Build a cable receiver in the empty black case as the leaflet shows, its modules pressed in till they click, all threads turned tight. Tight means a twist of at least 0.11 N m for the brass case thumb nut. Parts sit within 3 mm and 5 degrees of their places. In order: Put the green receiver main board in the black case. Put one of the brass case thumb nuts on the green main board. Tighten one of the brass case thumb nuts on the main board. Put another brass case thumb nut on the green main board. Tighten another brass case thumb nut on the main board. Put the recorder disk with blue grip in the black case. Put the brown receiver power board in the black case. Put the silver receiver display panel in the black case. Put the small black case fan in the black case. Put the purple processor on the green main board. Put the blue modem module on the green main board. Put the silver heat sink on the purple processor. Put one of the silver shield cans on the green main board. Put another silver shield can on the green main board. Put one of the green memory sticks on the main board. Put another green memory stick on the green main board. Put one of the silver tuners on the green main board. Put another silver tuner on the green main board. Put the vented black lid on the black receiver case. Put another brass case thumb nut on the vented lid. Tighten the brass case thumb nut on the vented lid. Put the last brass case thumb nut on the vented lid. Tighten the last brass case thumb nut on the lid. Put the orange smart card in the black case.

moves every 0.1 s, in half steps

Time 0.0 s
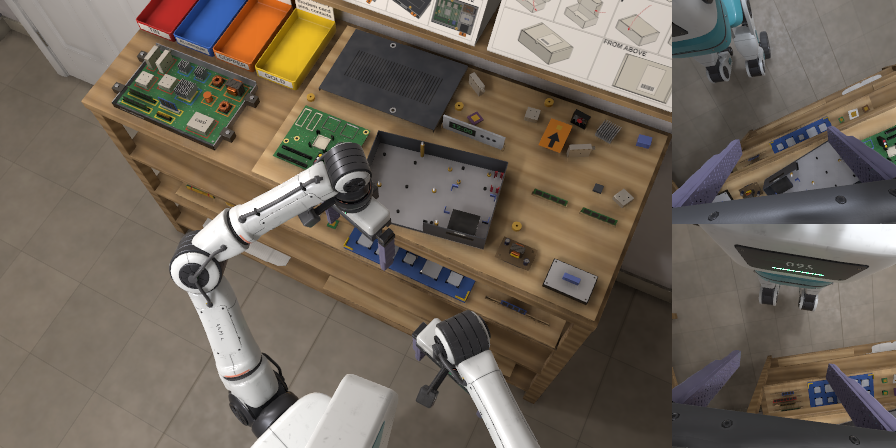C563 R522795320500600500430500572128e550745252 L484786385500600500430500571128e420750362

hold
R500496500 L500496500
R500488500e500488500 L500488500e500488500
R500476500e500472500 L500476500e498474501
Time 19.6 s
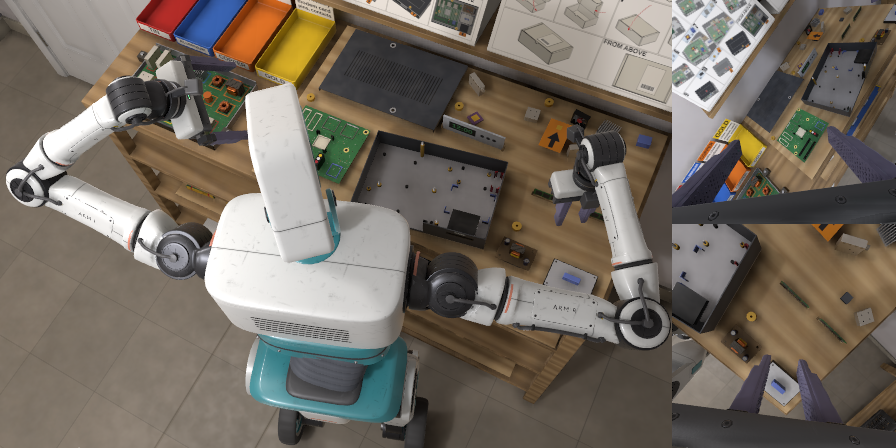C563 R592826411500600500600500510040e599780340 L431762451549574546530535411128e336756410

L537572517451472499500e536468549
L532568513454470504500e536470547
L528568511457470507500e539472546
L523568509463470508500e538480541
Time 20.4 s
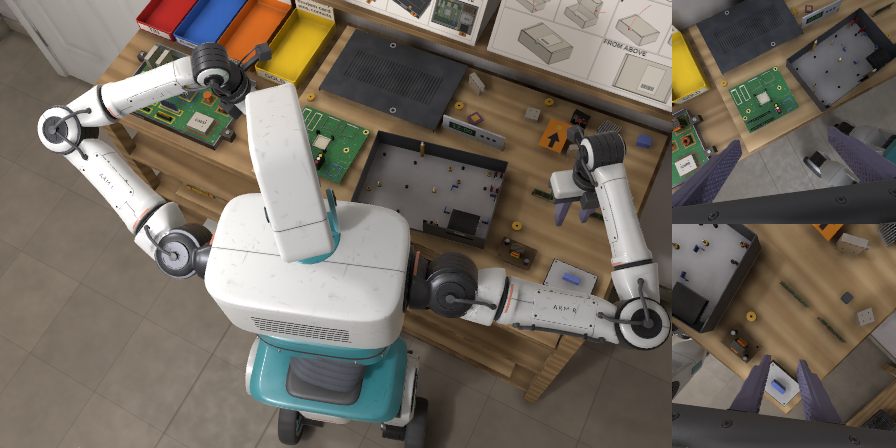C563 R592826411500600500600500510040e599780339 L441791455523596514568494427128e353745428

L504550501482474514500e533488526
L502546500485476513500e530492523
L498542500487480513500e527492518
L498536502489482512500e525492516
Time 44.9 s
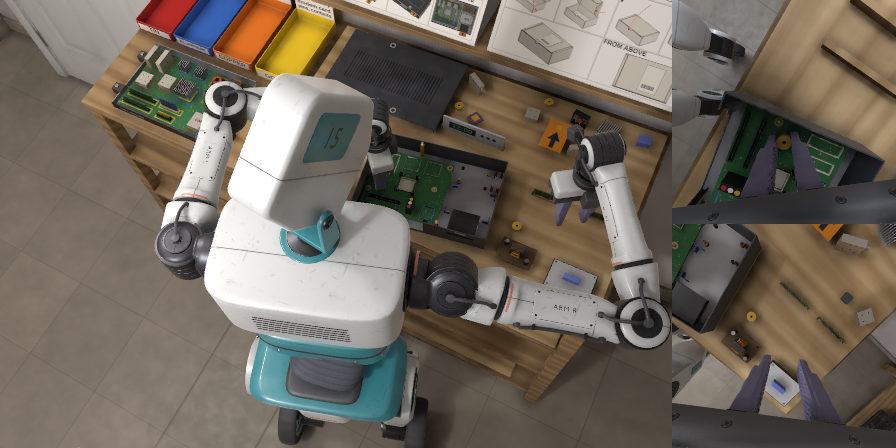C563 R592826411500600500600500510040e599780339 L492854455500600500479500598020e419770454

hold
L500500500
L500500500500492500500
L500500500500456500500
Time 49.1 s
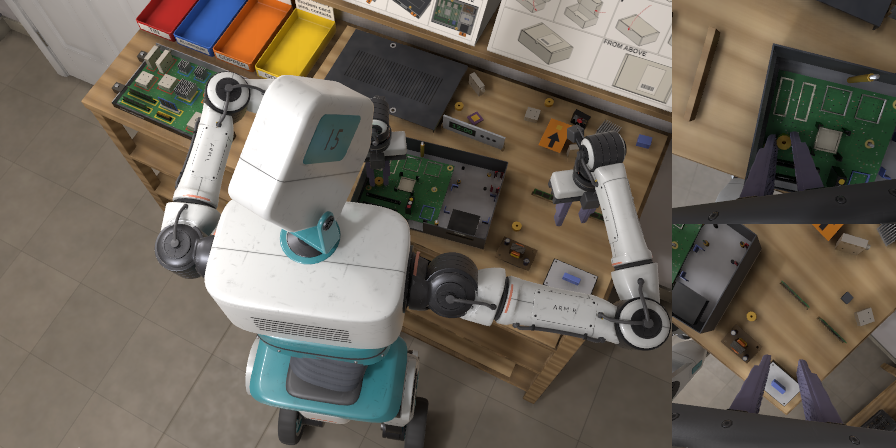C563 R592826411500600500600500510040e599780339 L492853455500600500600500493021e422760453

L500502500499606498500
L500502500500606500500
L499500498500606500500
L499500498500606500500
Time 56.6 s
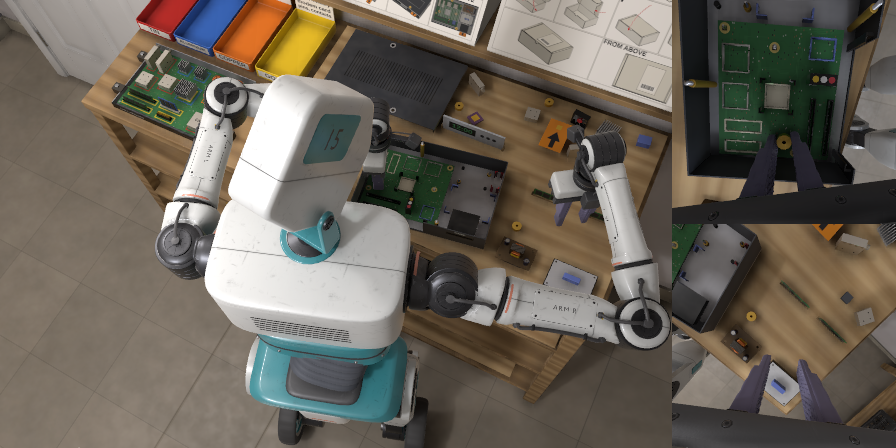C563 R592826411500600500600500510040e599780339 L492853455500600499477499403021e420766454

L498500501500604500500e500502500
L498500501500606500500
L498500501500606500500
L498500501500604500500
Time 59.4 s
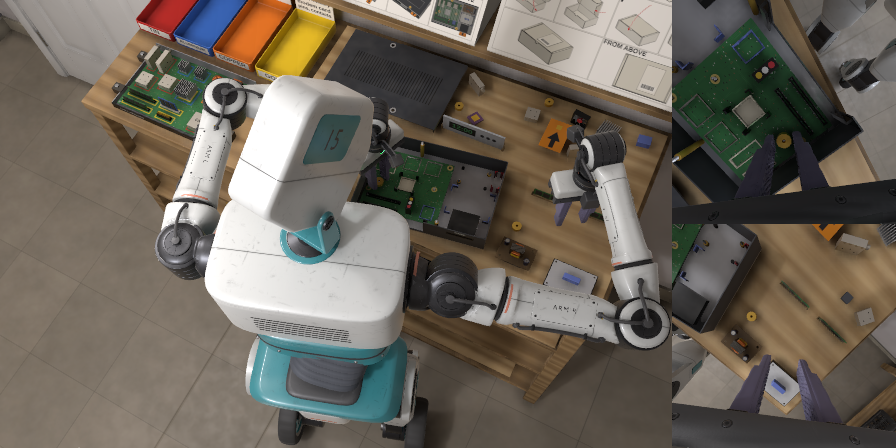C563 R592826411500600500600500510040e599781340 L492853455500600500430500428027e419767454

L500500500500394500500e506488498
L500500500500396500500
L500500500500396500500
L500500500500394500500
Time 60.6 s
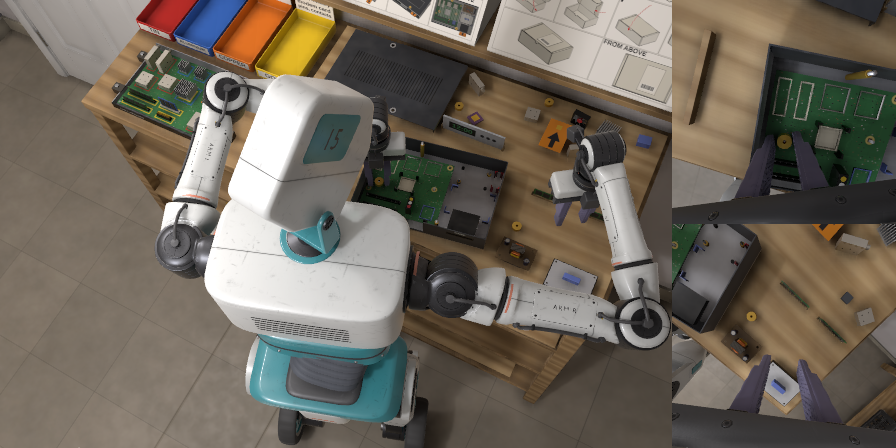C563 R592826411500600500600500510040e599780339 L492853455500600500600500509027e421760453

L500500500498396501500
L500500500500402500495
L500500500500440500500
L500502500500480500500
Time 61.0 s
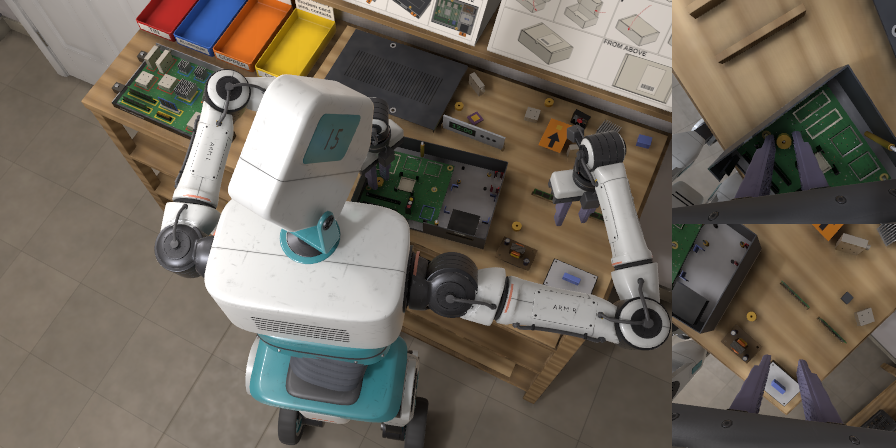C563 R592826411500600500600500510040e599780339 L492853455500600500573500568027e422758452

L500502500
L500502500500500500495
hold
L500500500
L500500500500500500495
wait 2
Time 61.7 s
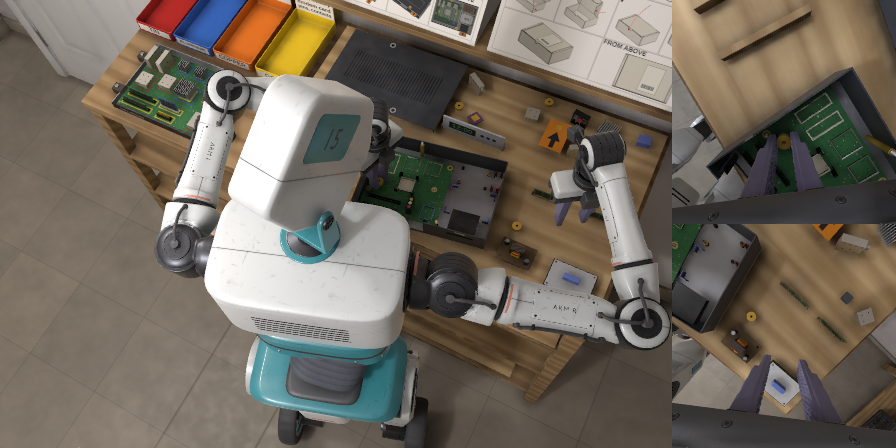C563 R592826411500600500600500510040e599780339 L492853455500600500572500569020e422758452

L500500500500546500500
L500500500500590500500
L500500500500602500505
L500500500500604500500
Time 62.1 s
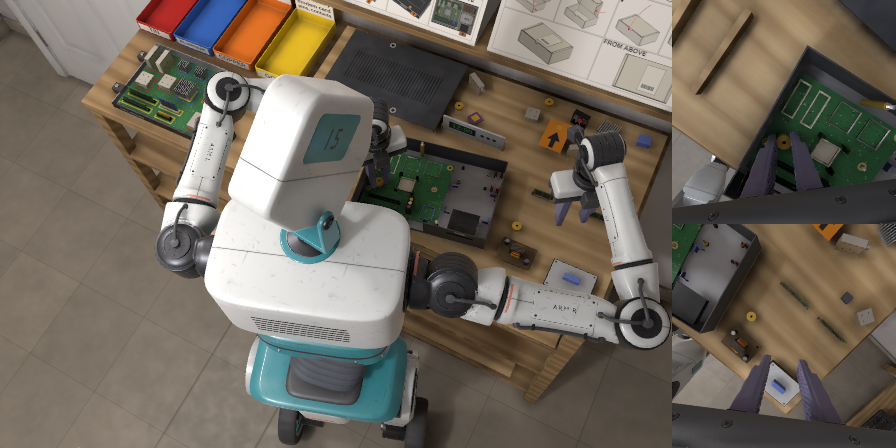C563 R592826411500600500600500510040e599780339 L492853455500600500597500522020e422760453

L500500500500606500500
L499500498500606500500e498506501
L499500498500604500500
L499500498498604501500
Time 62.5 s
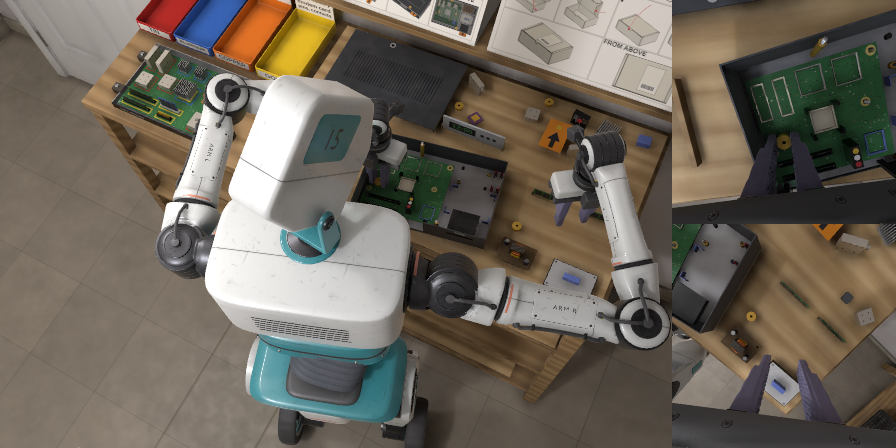C563 R592826411500600500600500510040e599781339 L492853455500600500583500445020e421762453

L499500498498606501500
L497500500500606500500
L497500500499604498500
L497500500498604501500
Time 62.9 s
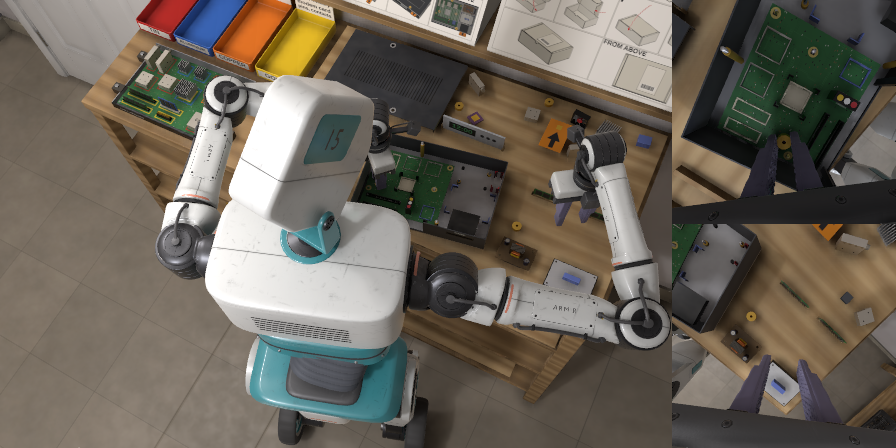C563 R592826411500600500600500510040e599781340 L492853455500600500518500402020e420765454

L498500501498606501500
L498500501500606500500
L498500501500604500500e500500500
L498500501500604500500
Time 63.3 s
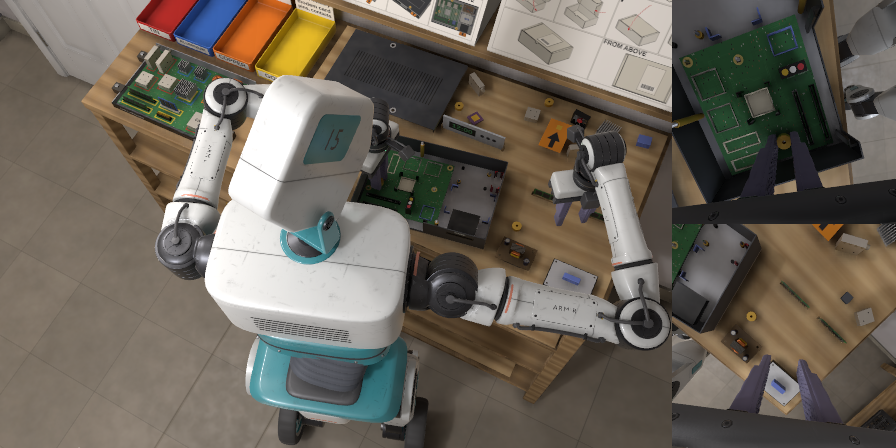C563 R592826411500600500600500510040e599780339 L492853455500600499441500419020e420767454

L498500501500606500500
L498500501500606500500
L498500501500604500500
L500500503500604500500
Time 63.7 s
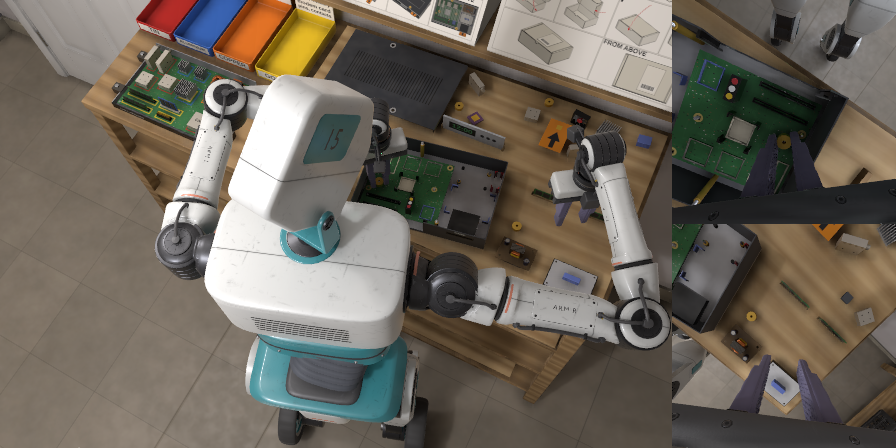C563 R592826411500600500600500510040e599780339 L492853455500600499401500487020e419768454

L500500503500606500500
L500500503500606500500
L500500503502604499500
L500500503502604499500
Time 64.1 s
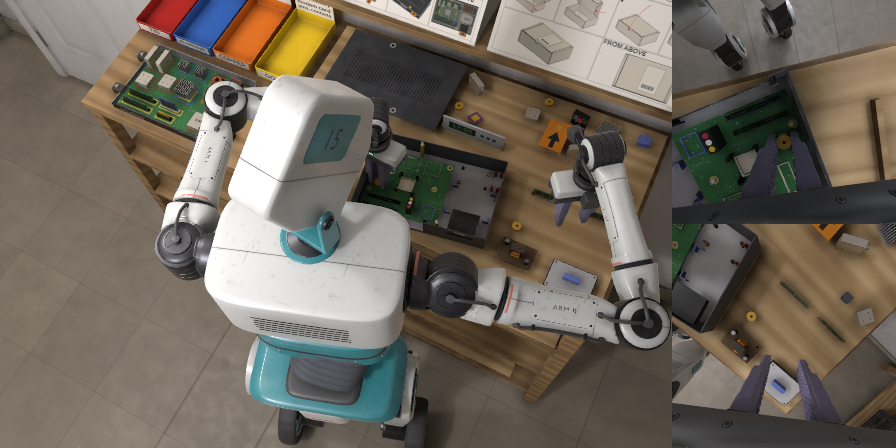C563 R592826411500600500600500510040e599780339 L492853455500600500422500563020e419770454

L501500502500606500500
L501500502500598500510
L501500502500560500507
hold
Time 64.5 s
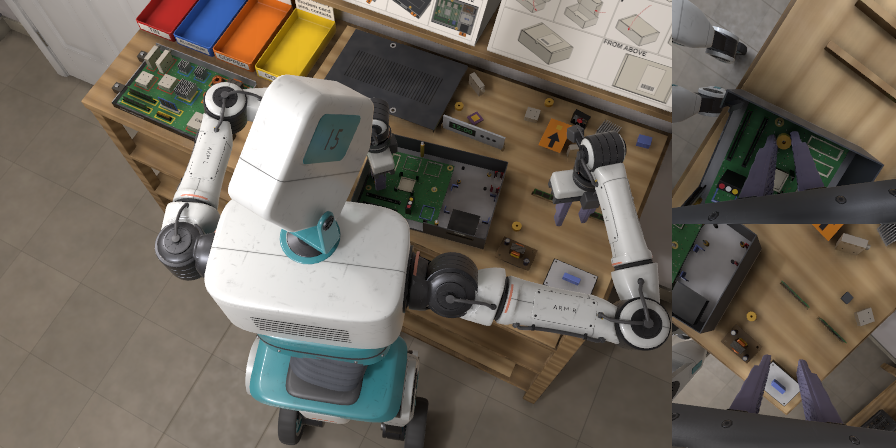C563 R592826411500600500600500510040e599780339 L492853455499600500477500597030e419771454

hold
L500500497500492500500
L500498497500454500500e497490500
L500498500500414500500
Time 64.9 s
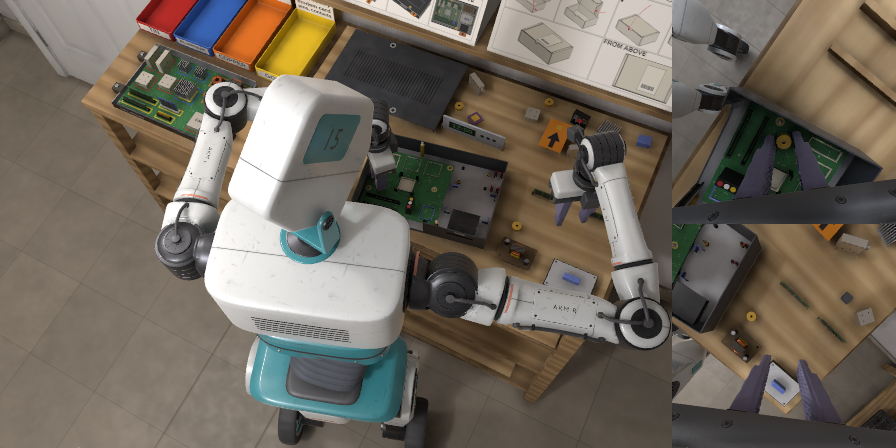C563 R592826411500600500600500510040e599780339 L492853455499600500463500593027e419770454

L500498500500396500500
L500498500500394500500
L500500500500392500500
L500500500500392500500
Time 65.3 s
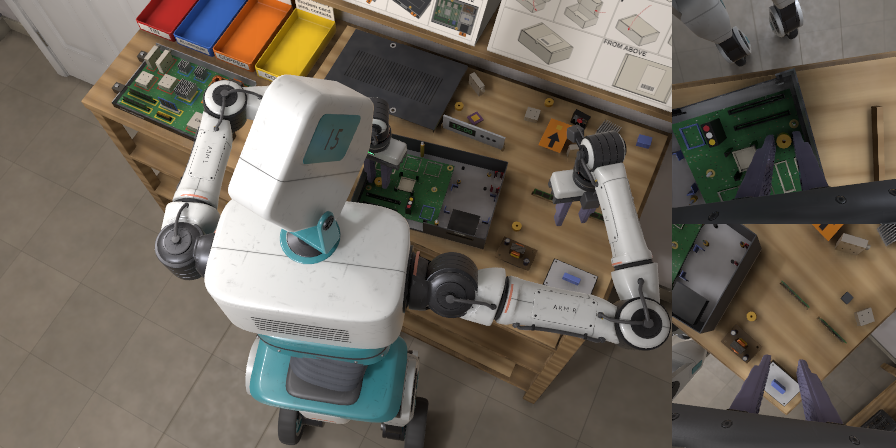C563 R592826411500600500600500510040e599780339 L492853455500600499407500538027e419769454

L500500500500392500500e502488499
L500500500500392500500
L500500500500394500500
L500500500500394500500
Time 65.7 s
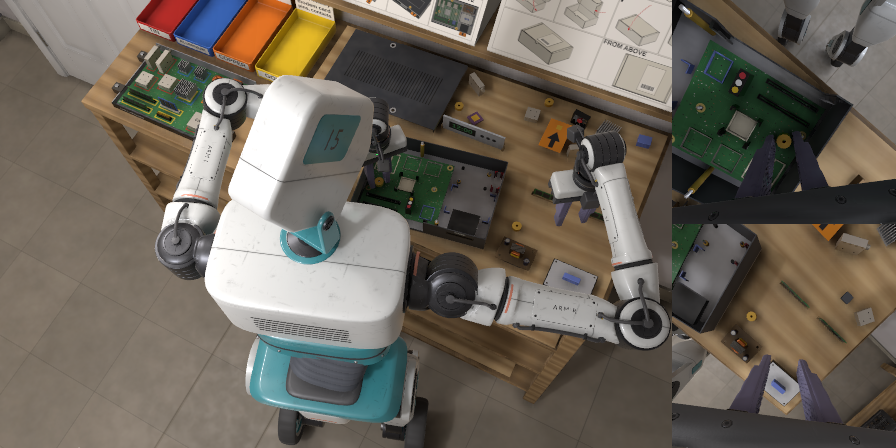C563 R592826411500600500600500510040e599780339 L492853455500600500409500457027e419767454

L500500500500392500500
L500500500500392500500
L500500500500392500500
L500500500500392500500
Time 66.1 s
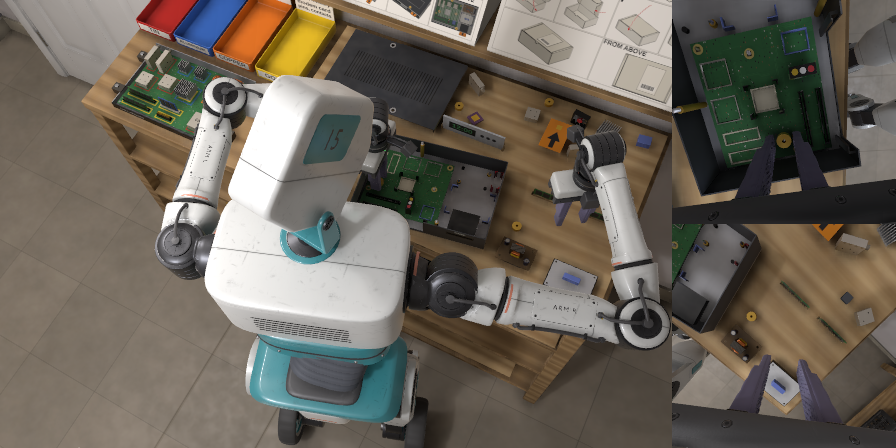C563 R592826411500600500600500510040e599780340 L492853455500600500470500404027e419766454

L500500500500392500500e506488498
L500500500500394500500
L500500500500394500500
L500500500500392500500
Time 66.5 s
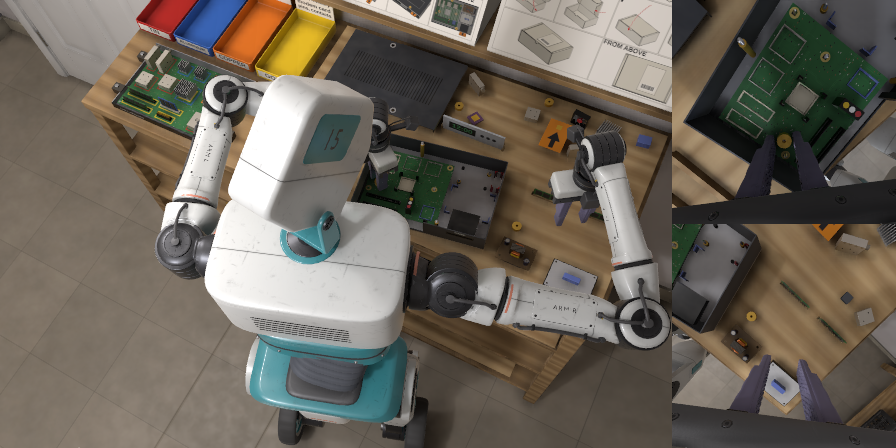C563 R592826411500600500600500510040e599780339 L492853455500600500550500413027e420764454

L500500500500392500500
L500500500500392500500e508486497
L500500500500392503500
L500500500500394500500
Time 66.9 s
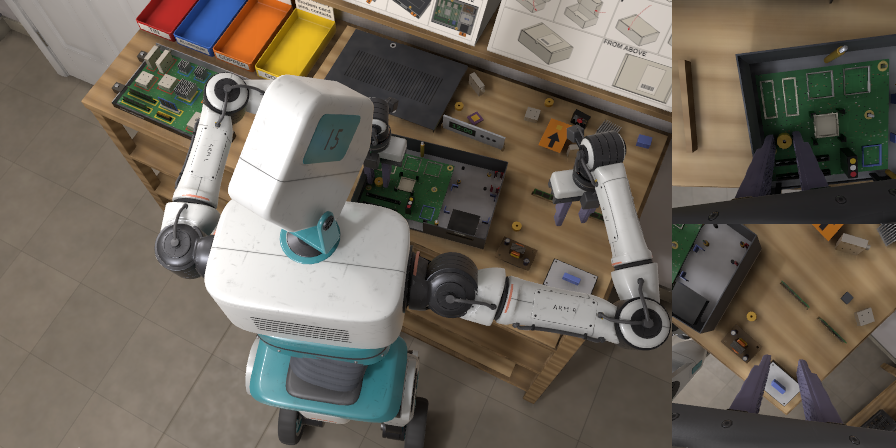C563 R592826411500600500600500510040e599780339 L492853455500600500598500479027e421761453

L500500500500394500500
L498498501500392500500
L500500500500392500500
L500500500500392500500e508480494
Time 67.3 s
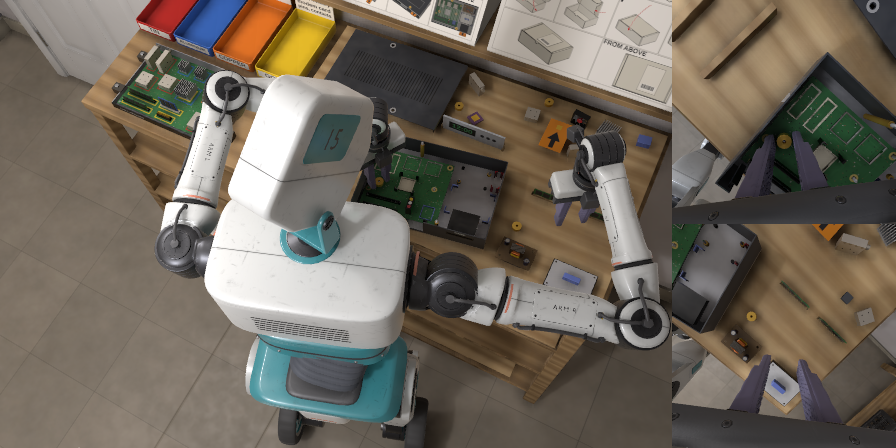C563 R592826411500600500600500510040e599780339 L492853455500600500582500557027e422759453

L500500500501392502500
L500500500498400501495
L500500500498440501500
L500502500500480500500
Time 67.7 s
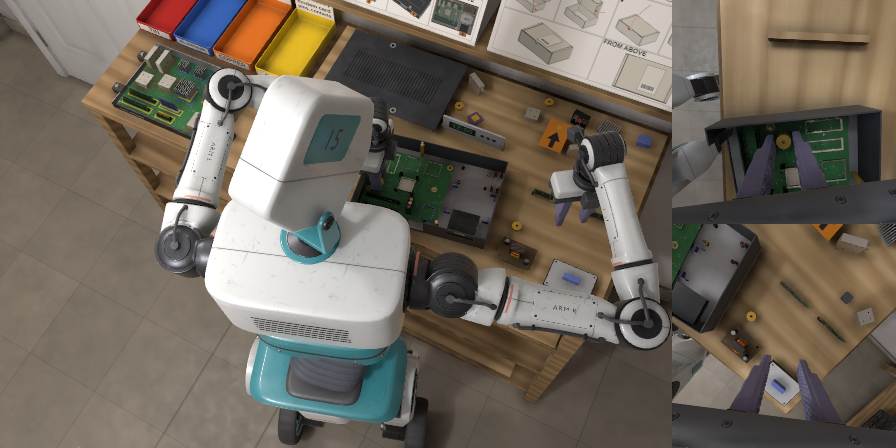C563 R592826411500600500600500510040e599780339 L492853455500600499528501596022e424755451

L500502500500496500495
L500500500500500500500
L500500500500502500495
hold
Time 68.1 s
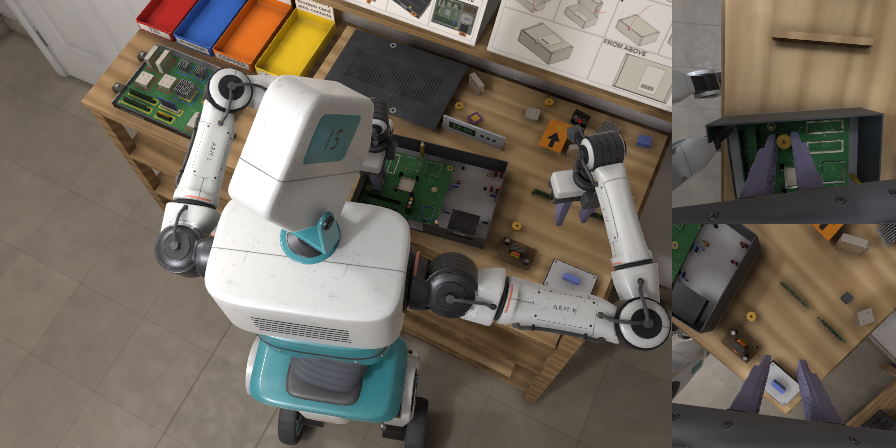C563 R592826411500600500600500510040e599780339 L492853455500600499527501596021e424755451

hold
hold
L500500500500544500500
L500500500500590500500
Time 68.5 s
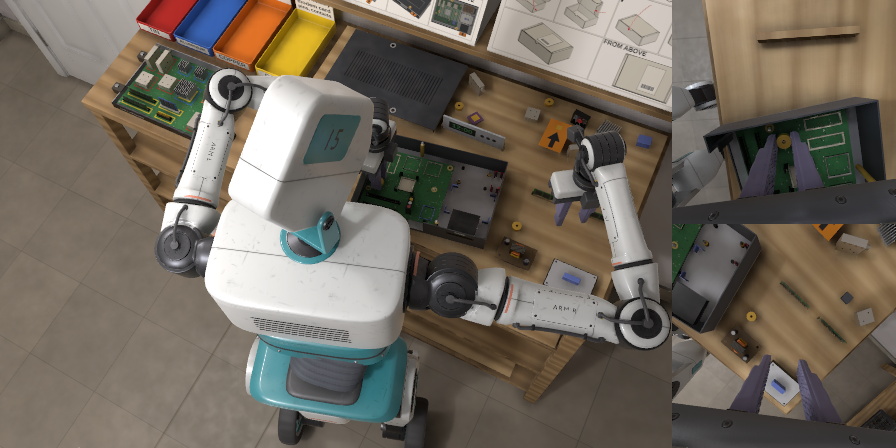C563 R592826411500600500600500510040e599780339 L492853455500600500549501587021e423756452

L500500500500604500500
L500500500500604500500
L500500500499604498500
L500500500499606498500
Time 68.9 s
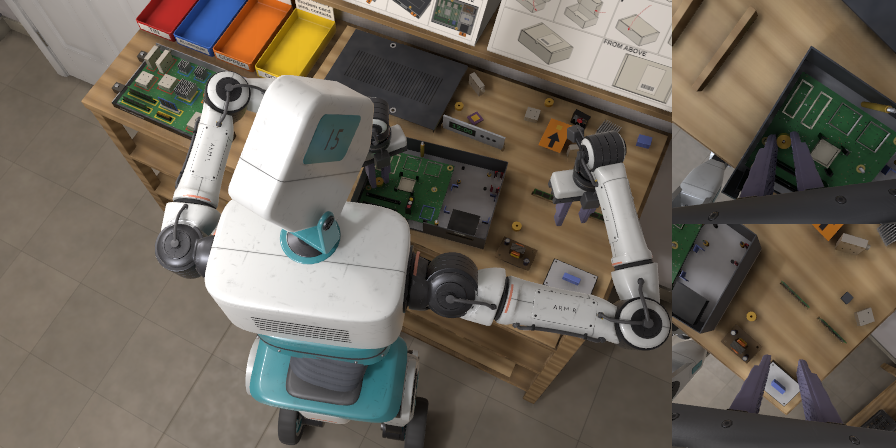C563 R592826411500600500600500510040e599780339 L492853455500600499597500525021e422760453

L500500500500606500500
L500500500500604500505
L500500500500604500500
L500500500499606498500
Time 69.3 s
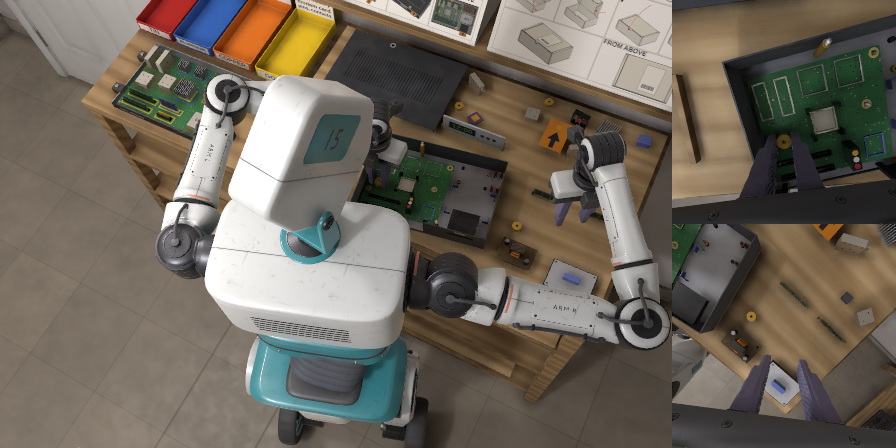C563 R592826411500600500600500510040e599780339 L492853455499600500585500447021e421763453

L500500500499606498500e494506502
L500500500500604500500
L498500501500604500500
L498500501500606500500
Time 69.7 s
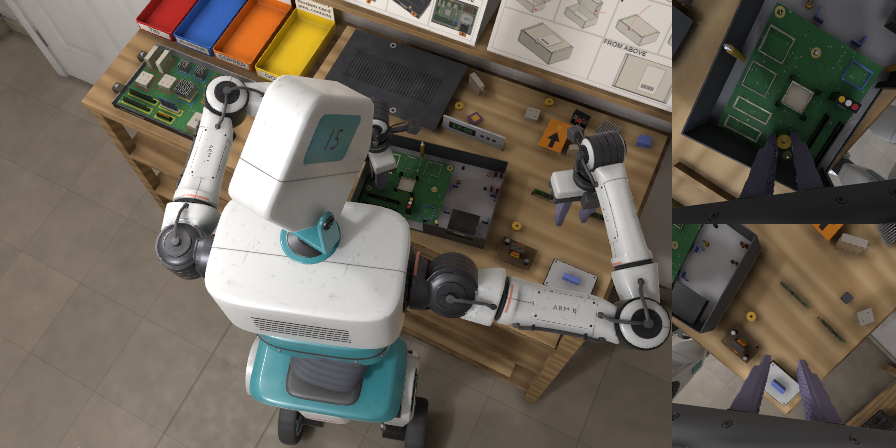C563 R592826411500600500600500510040e599780339 L492853455500600500521500402021e420765454

L498500501500606500500
L498500501500604500500
L498500501500604500500
L498500501500604500500
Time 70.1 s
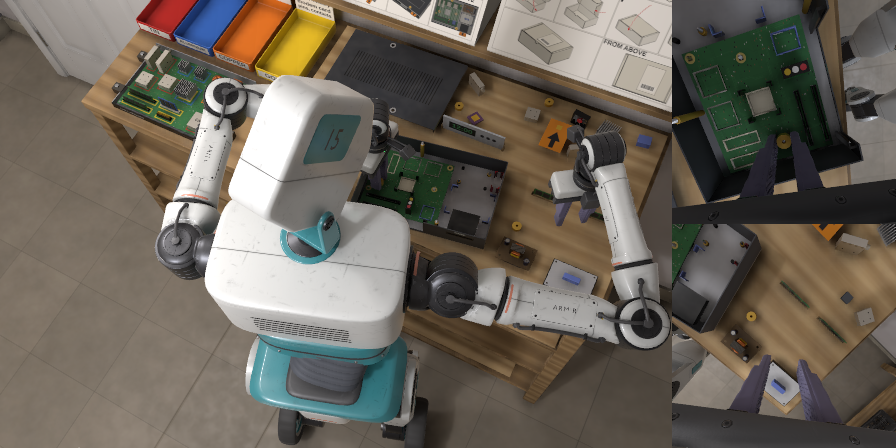C563 R592826411500600500600500510040e599780339 L492853455500600500444500417021e420767454

L498500501500606500500
L498500501500606500500
L498500501500604500500e500500500
L498500501500604500500
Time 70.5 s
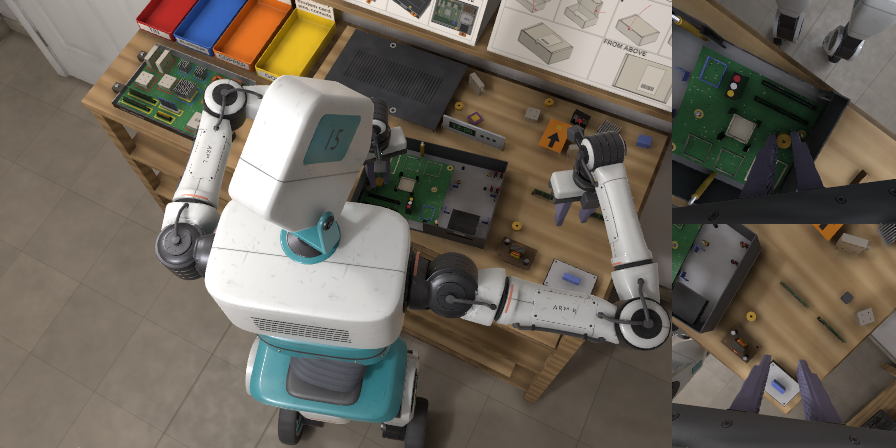C563 R592826411500600500600500510040e599781339 L492853455500600500401500484020e419768454

L500500500500606500500
L499500498500606500505
L499500498500606500500
L499500498501598502500
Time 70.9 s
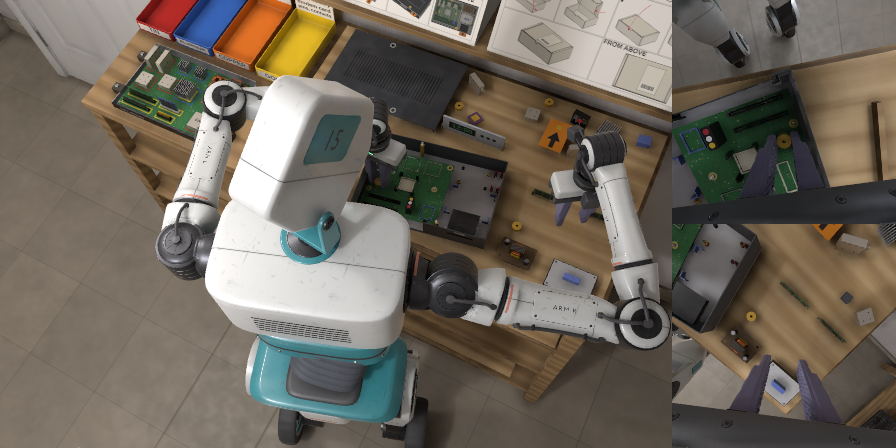C563 R592826411500600500600500510040e599781340 L492853455500600500419501559021e418770454

L498500501501562502500
L498500501500522500505
L500500500500504500505
hold
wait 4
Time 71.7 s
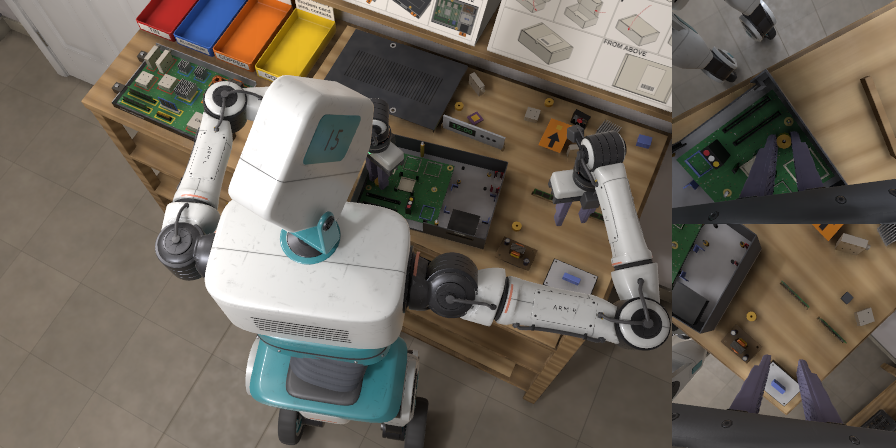C563 R592826411500600500600500510040e599781340 L492853455500600500432500573021e419770454

R501490504504504499500 L498500501500500500510
R499480508510508500500 L498498501500500500505
R499482516518514502500 L498488501
R501488522526520501500 L500476500500492500500
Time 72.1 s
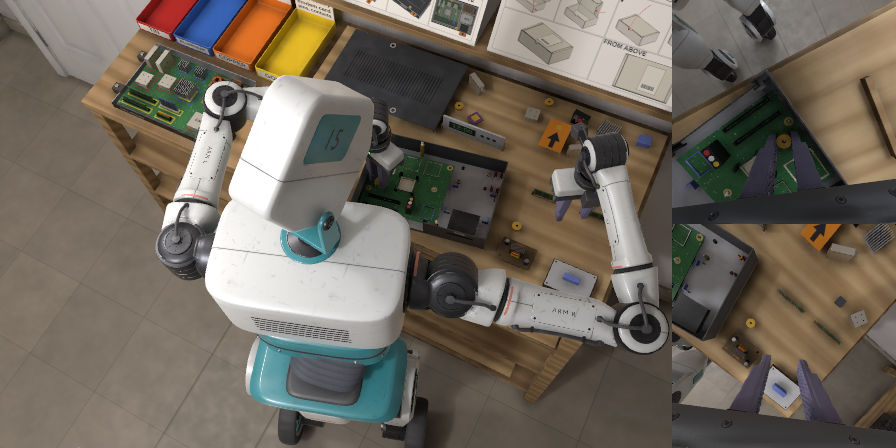C563 R592823413500600508600500503040e599783338 L492853455500600500432500573021e419770454

R501490522529522499500 L500476500500454500500
R501490522530520498500 L500494500500412500500e502486499
R503490525530520498500 L500500500500394500500
R504492527529522496492 L502500499500392500500
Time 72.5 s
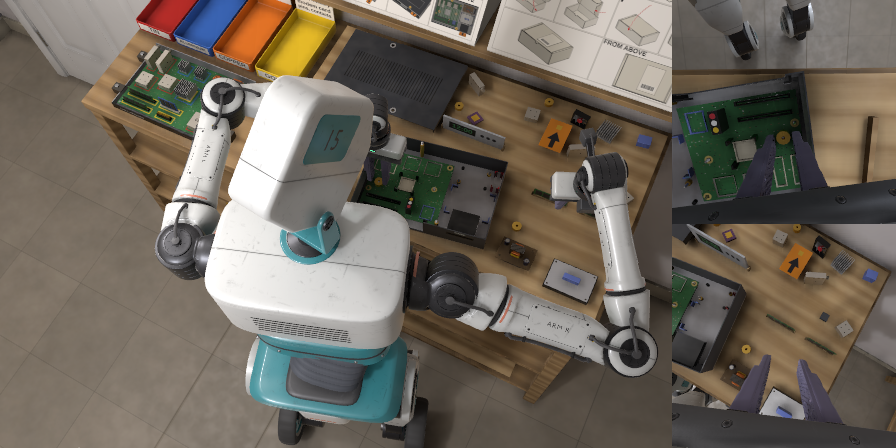C563 R593821418504595530599500487040e595791331 L492850455500600500403500525026e419766454

R504498537528522495500 L500500500500392500500
R504508551528520495500 L500500500500392500500
R504528571525518494500e500502503 L500500500500392500500
R504544588521516492500e514474520 L500500500500392500500
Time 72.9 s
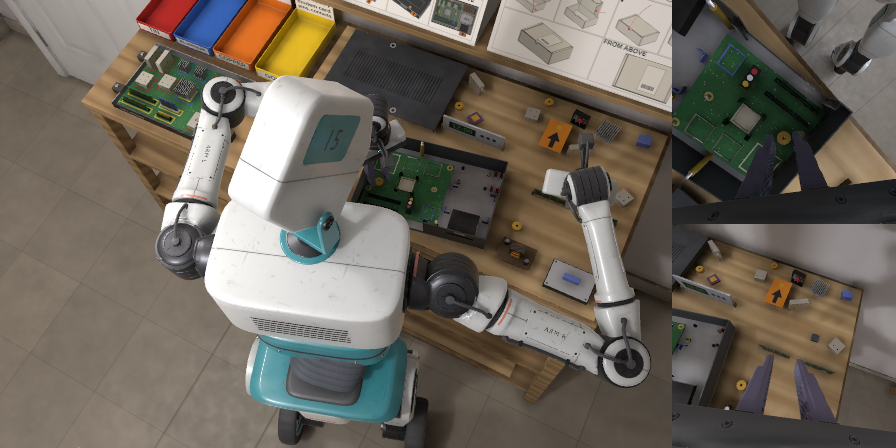C563 R594823430514587548596500471032e593793329 L492850455500600500416500446026e419765454

R504548595520514493500e526438533 L500502500500392500500
R506550594518512494500e530420552 L500502500500392500500
R506552594517512493500e529426575 L500500500500392500500
R504552595517512493500e523438594 L501498502500392500500
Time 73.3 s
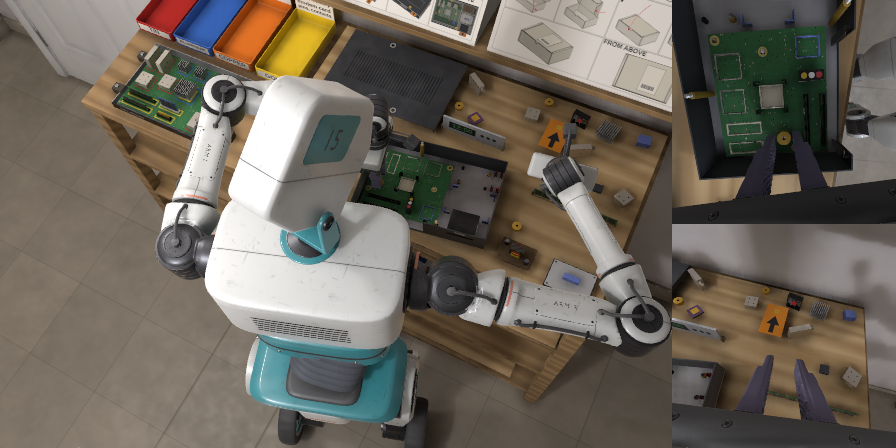C563 R595834451524579557592500461032e600778341 L492850455500600500484500401026e420764454

R503550596515510494500e516454609 L501500502500392500500
R504544598514510495500e504474613 L500496500500398500500e503484498
R506534601509508496500 L500480500500438500500
R506526604507504495500 L497460500500478500500
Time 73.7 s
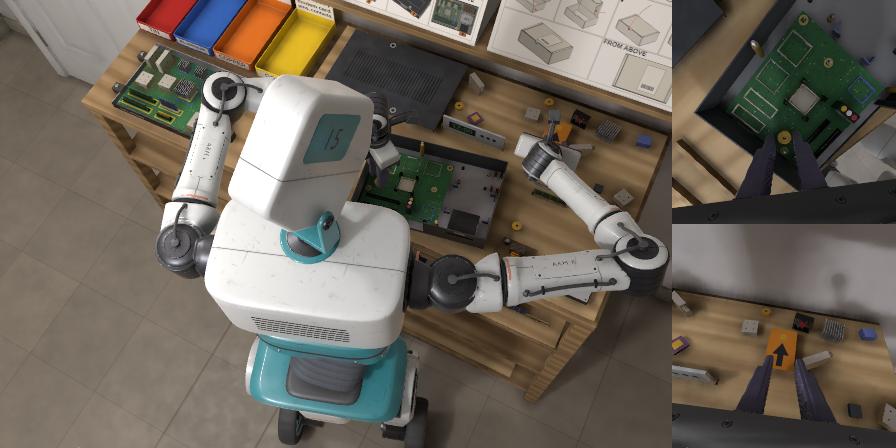C563 R596844473531572562589500454032e601771365 L492848455500600500550500413026e420760453

R508514607 L482438503500492500500
R511508608e472492599 L463424507500490500500
R510504606e465492596 L434444515500480500500
R511504601e461498590 L412472518498472501500
